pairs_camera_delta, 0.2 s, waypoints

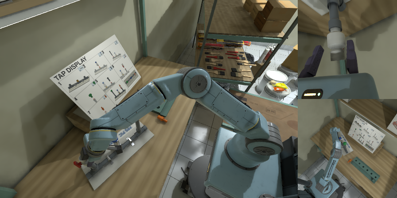R -230 248 532, -44 76 48, 48 65 -59, 52. Camera 723, -4 -65 -76

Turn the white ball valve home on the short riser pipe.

position x=-8 y=+14 z=+8 rotation rx=-0.1 ry=-0.2 rz=+0.2
